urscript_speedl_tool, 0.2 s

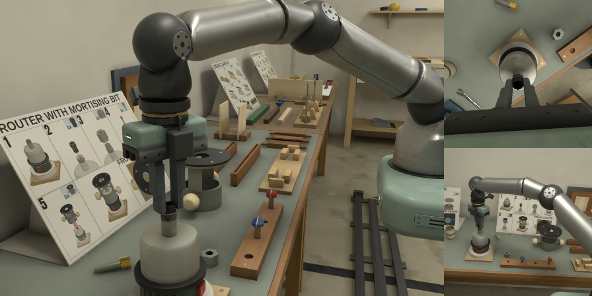R -77 249 557, 0 100 0, 77 0 63, 19. Camera 440, 0 29 96, 100 0 0

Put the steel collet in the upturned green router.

speedl(in_tool([0.000, 0.000, 0.000, 0.00, 0.00, 0.00]), a=5)
rq_move(172)
